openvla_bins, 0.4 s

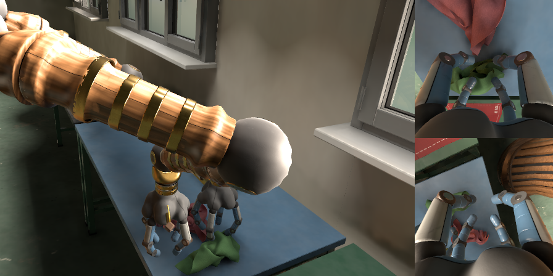R -119 302 987, -6 91 40, -82 -28 50, 56, tips 0 -38 179, 38 0 179, 0 38 179, -38 0 179. L 26 303 1163, -6 91 40, 28 -37 89, 64, tips 0 42 179, 42 0 179, 0 -42 179, -42 0 179. Base. Camera 808, 6 -91 -40

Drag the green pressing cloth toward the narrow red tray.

128 128 128 128 128 128 73 128 128 128 128 128 128 128 128 128 128 128 128 128 131 129 128 128 128 84 128 128 128 128 128 128 128 128 128 128 128 128 128 128 128
